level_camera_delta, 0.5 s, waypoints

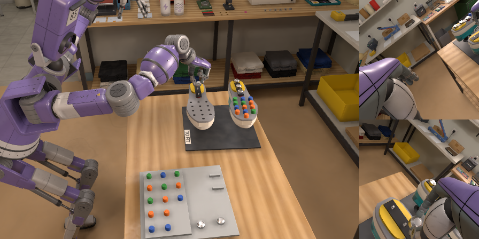R 69 716 1201, -1 100 1, 89 0 45, 9, tips 15 30 124, 15 63 124, 7 45 63, -10 43 56. L -223 553 1521, 0 100 0, -100 0 -10, 96, tips 15 12 123, 21 -106 124, 4 -106 125, -13 -107 122. Base. Camera 911, -1 60 80, 100 1 0

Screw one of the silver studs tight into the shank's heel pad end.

R496514552500492499491t500511496i501490497m500499501 L500500500500500500500 B500500500
